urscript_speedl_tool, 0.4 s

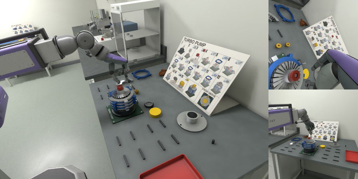R -88 325 599, 15 94 -30, 85 3 53, 12, tips 15 26 122, 15 69 123, 6 36 86, -9 31 78, -18 32 70. Base. Camera 516, -6 54 84, 99 11 0

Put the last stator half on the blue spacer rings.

speedl(in_tool([0.220, 0.087, 0.005, 0.03, 0.00, 0.11]), a=5)
rq_move(222)
set_thumb([0.000, 0.000, 0.000])
set_index([0.000, 0.000, 0.000])
set_middle([0.000, 0.000, 0.000])
set_ring([0.000, 0.000, 0.000])
set_little([0.000, 0.000, 0.000])
set_base([0.000, 0.000, 0.000])
